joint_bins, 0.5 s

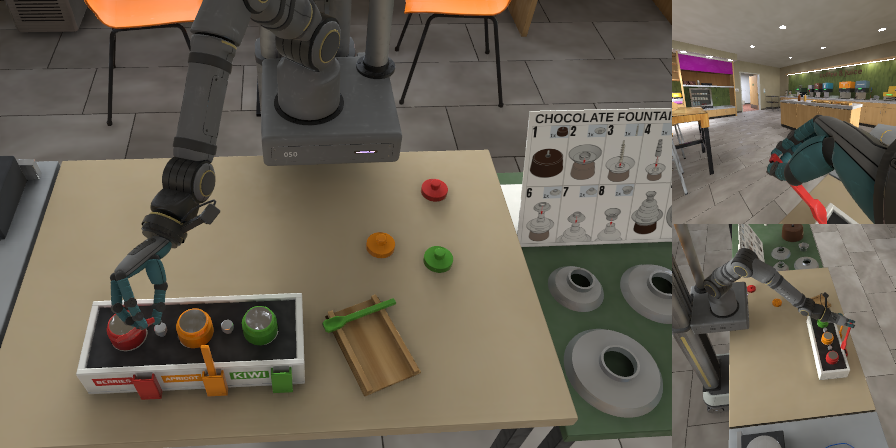R joints 41 36 16 98 -2 -26 42, 637 -249 244, 79 17 -60, 42 -85 31, 7, tips 13 27 105, 19 46 106, 4 48 105. Torso joints 588. Base. Camera 1082 -38 962, -64 7 -77, 7 100 2

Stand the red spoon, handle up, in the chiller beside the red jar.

120 148 125 113 188 105 141 0 128 128 128 128 128 128 128 128 128 128 128 128 128
